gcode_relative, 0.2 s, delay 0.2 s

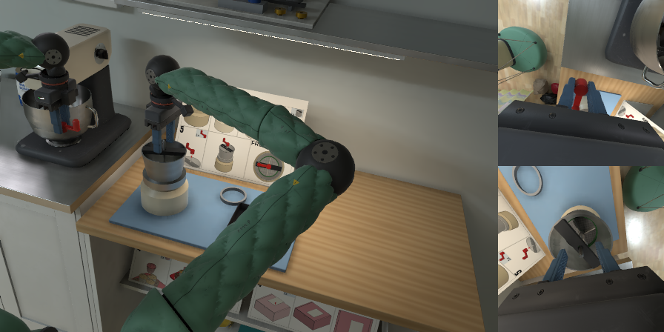R 756 -208 220, 0 1 -100, -93 36 0, 54. L 735 61 255, 0 0 -100, 97 -25 0, 23. Camera -309 -424 872, 84 -2 -55, 4 -100 9

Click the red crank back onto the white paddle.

T1 G91 G1 X0.5 Y-0.1 Z-13.9 A-0.5 B0.0 C7.5 S53.8
T2 G91 G1 X0.5 Y-0.2 Z-0.3 A0.0 B0.0 C0.0 S0.0
